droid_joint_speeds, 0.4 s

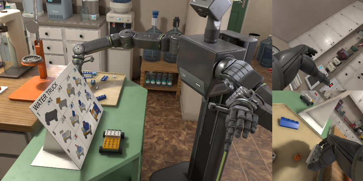R joints 87 56 -107 46 141 -66 -84, 577 -444 53, 1 0 -100, 51 86 0, 42, tips 13 2 105, 13 77 106, 5 37 61, -8 34 54, -18 33 48. L joints -35 62 55 139 1 -67 63, 420 517 338, 66 56 -50, -38 -32 -87, 81, tips 13 10 103, 18 -89 104, 3 -90 105, -11 -90 102, -24 -88 86. Torso joints 718. Base. Camera 811 808 690, -39 -79 -47, -91 42 4

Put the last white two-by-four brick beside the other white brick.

[0.01, 0.01, 0.01, 0.02, -0.02, 0.00, 0.02, 0.50, 0.000, 0.000, 0.000, 0.000, 0.000, 0.000, 0.000, 0.000, 0.000, 0.000, 0.000, 0.000, 0.000, 0.000, 0.000, 0.00, 0.00, 0.00, 0.00, 0.00, 0.00, 0.00, 0.00, 0.000, 0.000, 0.000, 0.000, 0.000, 0.000, 0.000, 0.000, 0.000, 0.000, 0.000, 0.000, 0.000, 0.000, 0.000, 0.000, 0.000, 0.000, 0.000]
